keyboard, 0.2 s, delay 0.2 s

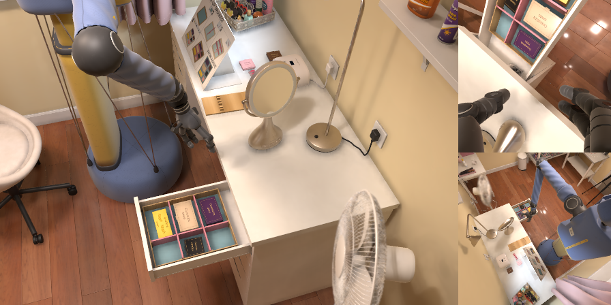R -82 1322 1115, 36 92 -16, -69 38 61, 88, tips 0 -56 176, 15 54 178, -15 55 178. Base. Camera 1558, 1 77 63, 100 -2 0

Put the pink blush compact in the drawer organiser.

> d18 r22 w40 i7 e8 l3
